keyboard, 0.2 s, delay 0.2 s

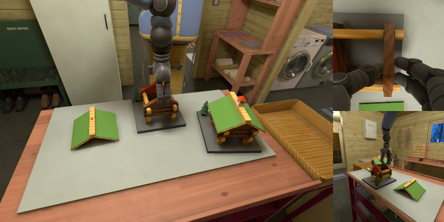R 0 446 604, 3 100 0, 21 -1 -98, 17, tips 0 -20 177, 15 19 178, -15 20 178. Base. Camera 617, 3 65 76, 100 -5 0

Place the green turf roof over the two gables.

> r1 z8 index 0 1 0
